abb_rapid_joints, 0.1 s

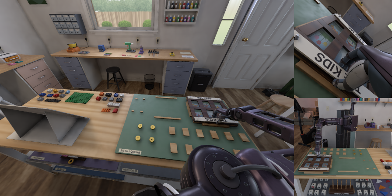R joints 87 130 -114 94 80 -27 16, 135 -642 49, 0 -1 -100, 71 -70 1, 25, tips 12 18 105, 20 56 106, 6 56 105, -8 36 47, -18 35 43. Torso joints 635. Base. Camera 114 -57 565, 59 -48 -65, -63 -77 0
MoveAbsJ [86.7,130.3,-114.1,93.6,79.5,-26.6,15.5], vmax, fine, tool0;
g_MoveTo 25.4;
Set_thumb [12.4,18.2,104.8];
Set_index [19.7,56.1,105.6];
Set_middle [5.9,56.3,105.5];
Set_ring [-8.1,35.8,47.3];
Set_little [-18.2,34.7,42.8];
Set_torso [634.7];
Set_base [0.0,0.0,0.0];

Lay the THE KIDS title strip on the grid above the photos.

MoveAbsJ [86.8,130.2,-114.2,93.5,79.6,-26.6,15.4], vmax, fine, tool0;
g_MoveTo 33.8;
Set_thumb [12.4,13.2,104.8];
Set_index [19.7,62.1,105.5];
Set_middle [5.9,61.3,105.5];
Set_ring [-8.2,35.5,47.2];
Set_little [-18.0,34.7,42.7];
